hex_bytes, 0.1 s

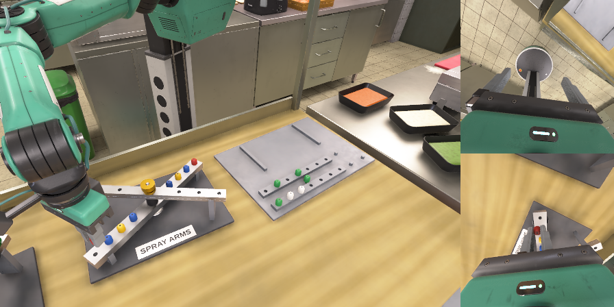R -248 446 285, 0 100 0, -89 0 45, 14. L 142 197 1020, 0 100 -1, -56 0 -83, 110. Base. Camera 549, 1 65 76, 100 -1 0

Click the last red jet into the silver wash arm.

82982283F800800800FFF800800800800800800000800800800
